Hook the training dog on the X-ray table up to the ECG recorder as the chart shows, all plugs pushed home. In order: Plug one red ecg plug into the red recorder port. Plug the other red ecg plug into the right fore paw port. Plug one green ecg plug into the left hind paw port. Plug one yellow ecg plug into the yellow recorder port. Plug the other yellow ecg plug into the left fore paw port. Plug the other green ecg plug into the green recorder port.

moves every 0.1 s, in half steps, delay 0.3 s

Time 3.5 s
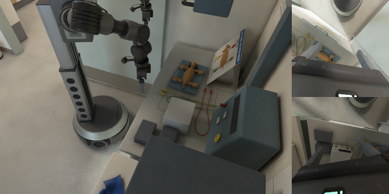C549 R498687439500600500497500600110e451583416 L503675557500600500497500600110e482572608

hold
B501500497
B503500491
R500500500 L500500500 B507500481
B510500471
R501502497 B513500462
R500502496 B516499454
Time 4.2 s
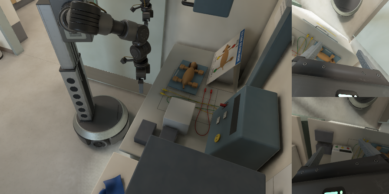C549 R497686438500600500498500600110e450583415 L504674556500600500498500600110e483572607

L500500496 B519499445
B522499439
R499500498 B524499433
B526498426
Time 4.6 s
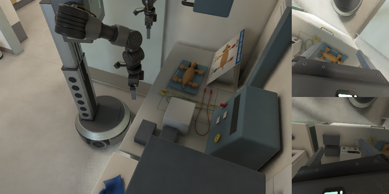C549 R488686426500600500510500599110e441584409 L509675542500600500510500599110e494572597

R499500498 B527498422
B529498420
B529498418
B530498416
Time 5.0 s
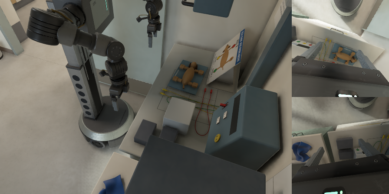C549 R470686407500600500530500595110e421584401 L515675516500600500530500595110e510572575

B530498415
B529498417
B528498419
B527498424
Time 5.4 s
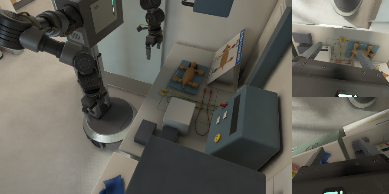C549 R444686391500600500552500585110e395584397 L514675486500600500552500585110e523572544

B526498428
B524498434
B521498440
B519499447
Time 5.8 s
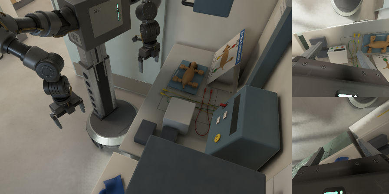C549 R416687382500600500571500571110e370584399 L506675458500600500571500571110e529572512

B516499457
R502498502 B513499464
B509499472
R504498502 B506499482
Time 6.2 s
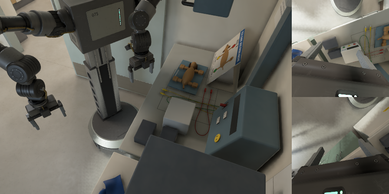C549 R395687379500600500582500558110e351584405 L497675439500600500582500558110e528572487

R504498502 L504498504 B503499492
hold
hold
hold
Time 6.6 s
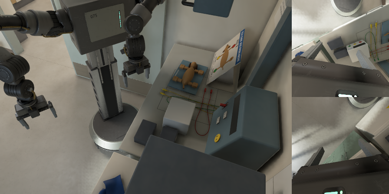C549 R387687379500600500586500552110e343584408 L492675431500600500586500552110e526572475

hold
hold
E504500
E521502
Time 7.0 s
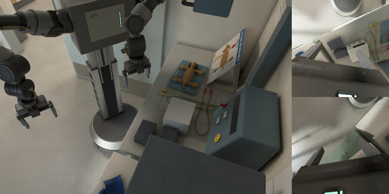C549 R387686379500600500586500552110e343583408 L493674432500600500586500552110e527572475

E550504
E583506
E614508
E638510
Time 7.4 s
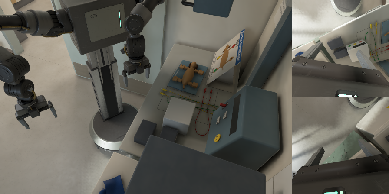C549 R387687379500600500586500552110e343583408 L492674431500600500586500552110e527572475

E653512
E657512
E650511
E632510
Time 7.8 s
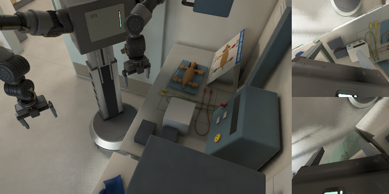C549 R387687379500600500586500552110e343583408 L492674431500600500586500552110e527572475

E605508
E571505
hold
hold
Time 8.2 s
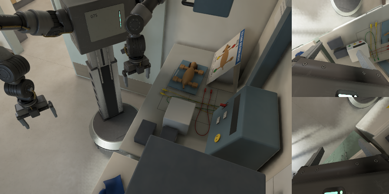C549 R387686379500600500586500552110e343583408 L492674432500600500586500552110e527572475

hold
hold
hold
hold
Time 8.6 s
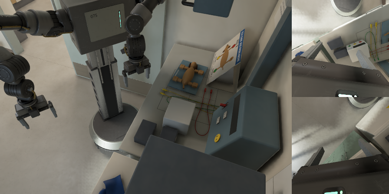C549 R387686379500600500586500552110e343583408 L492674431500600500586500552110e527572475

hold
L526516495504484489460
L553536490506468478460
L575550485508456470460
L585554485506452468500
L595558487503448465460e492566461
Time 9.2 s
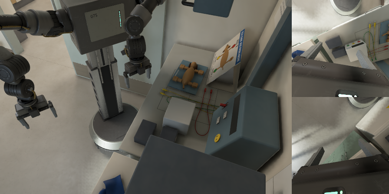C549 R387686379500600500586500552110e343583408 L496676431505600502582495557110e526572474

L602558492501448465460e513586461
L608560499500450467465e516586466
L609560505498452468500
L610560509496454468500
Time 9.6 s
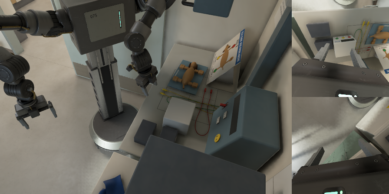C549 R387687379500600500586500552110e343583408 L513687428524596511555477580060e522582467

L608558511494456471500
L609556513493456473500
L609554517491458475500
L608554522489460478500
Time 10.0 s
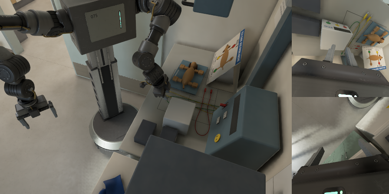C549 R387686379500600500586500552110e343584408 L534699429539590521520470593032e525598461

L609554526490460480500
L606552530488462480500
L605550535486462482500
L601546539487462484500
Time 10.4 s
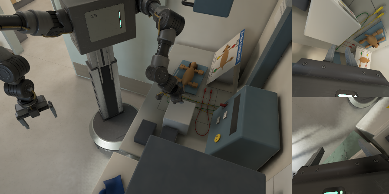C549 R387686379500600500586500552110e343584408 L556711433546584528487475596032e530611460

L603546547485462487500
L600546554484462489500e574550543
L597542558482462491500e581546551
L590538566481462496500
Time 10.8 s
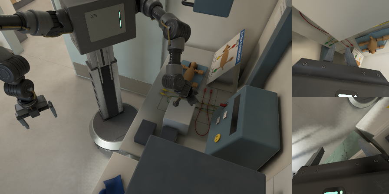C549 R387687379500600500586500552110e343584408 L577720440547581534459486590032e540623463

L586534573480462500500
L579530578478460504500
L571530584477460507500e593510592
L566528589478462511500
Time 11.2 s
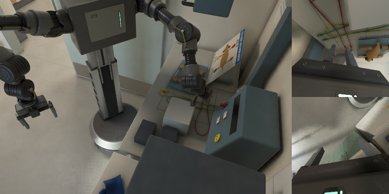C549 R387687379500600500586500552110e343584408 L596729453541584536436499577032e555632472

L563526594478462512500
L552526590481464516500e569516603
L541526584483468516500
L530526568489476514500
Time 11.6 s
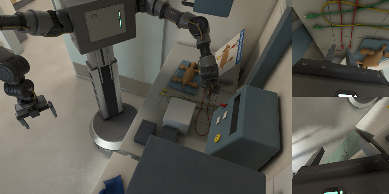C549 R387686379500600500586500552110e343583408 L610735470527591532417505556032e573634490

L517526548492484510500
L507518523
L502506508498498502500
L500500500
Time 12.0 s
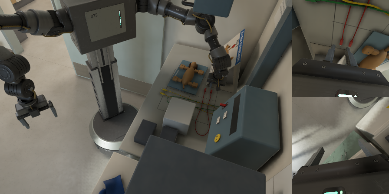C549 R387686379500600500586500552110e343583408 L618740486511596527407501537032e584637508

hold
hold
hold
L500532512500498498500
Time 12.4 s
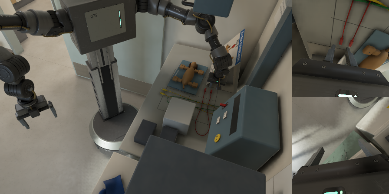C549 R387687379500600500586500552110e343583408 L618742487509596526407500536032e585638511

L502562520
L501568518
L503550506498500500500
L500532500
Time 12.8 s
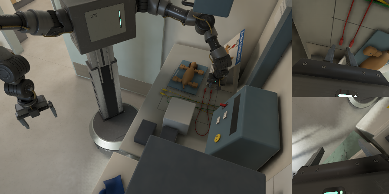C549 R387686379500600500586500552110e343583408 L618746489510596526406500535032e585640511

L500522500
hold
L500504500
hold
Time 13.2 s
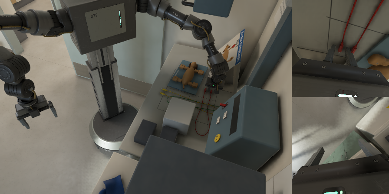C549 R387686379500600500586500552110e343583408 L619755490509596525406500535032e582648510

hold
L500500500500500500468
hold
hold
hold
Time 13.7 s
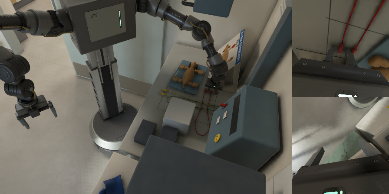C549 R387686379500600500586500552110e343583408 L619756490509596525406500535032e582650509

hold
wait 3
L500466498
L495434495500504498500
L476426480504520497500
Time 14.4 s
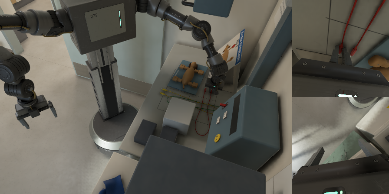C549 R387686379500600500586500552110e343583408 L619756490509596525406500535012e582650509

L453444468507538495500e511456504
L439462457509552494500e500470490
L432474456511556494500
L427486459511556496500
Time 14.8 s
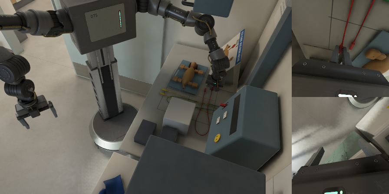C549 R387686379500600500586500552110e343583408 L617747489512596525408501539012e585641513

L420492467511554496500
L411494475510554498500
L403496482508554500500
L395500492505552505500
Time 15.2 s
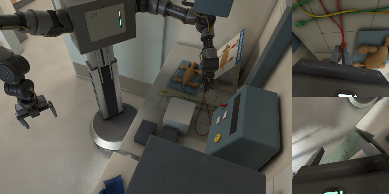C549 R387686379500600500586500552110e343583408 L604741480525594524429501570012e584636509

L389502497502546510500
L389502504498542513500
L387502504496540513500
L385500498494542513500
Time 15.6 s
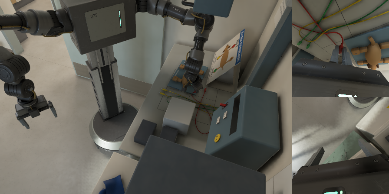C549 R387686379500600500586500552110e343583408 L585740476534592518460497592012e581634502

L387496487496544513500
L389494473498546513500e465498448
L394494460500548508500e455498436
L409498451497544505500
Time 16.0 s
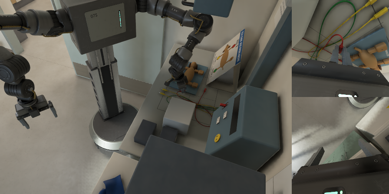C549 R387686379500600500586500552110e343583408 L562740476530595506489497599012e579635499

L420504446496538501500
L441508450496528499500
L457508459496522499500
L479506476496512499500
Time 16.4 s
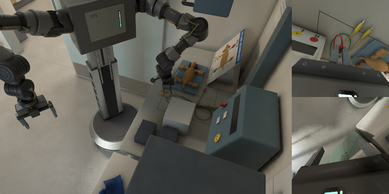C549 R387687379500600500586500552110e343583408 L541739469525597496522499598012e570636487

hold
L500500500
hold
hold
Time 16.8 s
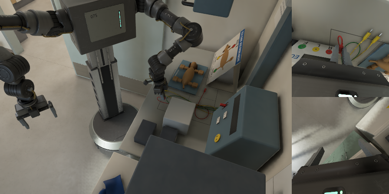C549 R387687379500600500586500552110e343583408 L532741461524596490537501593012e563638480

hold
L500516478
L501530455
L503532453500502500500
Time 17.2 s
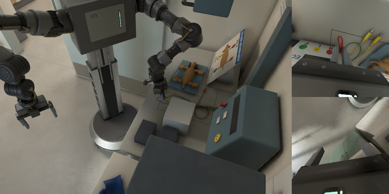C549 R387686379500600500586500552110e343584408 L532741461525596489537501593012e563638480

L505522462
L508512476
L509506486
L511502494
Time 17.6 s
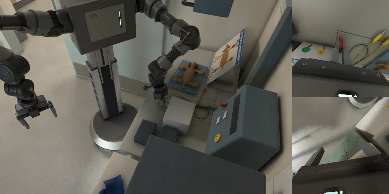C549 R387687379500600500586500552110e343584408 L532746453525596489537501593012e560641478

L513500495
L513500495
L511500496
hold
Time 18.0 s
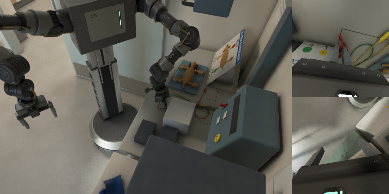C549 R387686379500600500586500552110e343584408 L534747450524596489538501593012e560642478

hold
hold
L511500496
L519500492
L523500491
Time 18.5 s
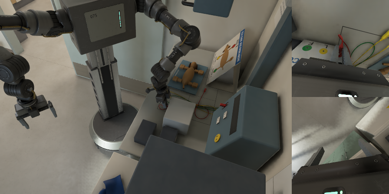C549 R387687379500600500586500552110e343584408 L535747450524596489538501593012e562642479

L521500492500500500500
hold
L517502493
L507502496
